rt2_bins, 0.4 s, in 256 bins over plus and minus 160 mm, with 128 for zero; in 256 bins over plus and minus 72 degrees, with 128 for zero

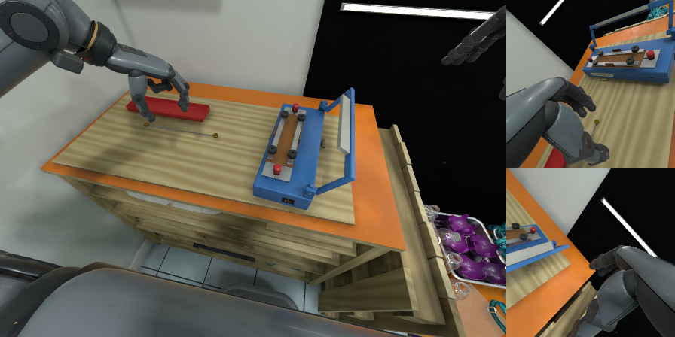R 522 -303 320, 0 0 -100, 97 26 0, 96, tips 17 -13 122, 29 106 123, 6 107 125, -18 107 121. L 442 273 222, 0 1 -100, -74 67 1, 57, tips 17 -9 124, 27 -81 125, 6 -83 125, -13 -40 67. Base. Camera 123 15 482, 59 12 -80, 19 -98 0

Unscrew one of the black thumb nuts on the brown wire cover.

0 128 128 128 128 128 128 0 128 128 128 128 128 128 128 128 128 128 128 128 134 90 115 128 128 85 166 128 123 128 127 133 128 128 133 128 128 128 128 128 128 128
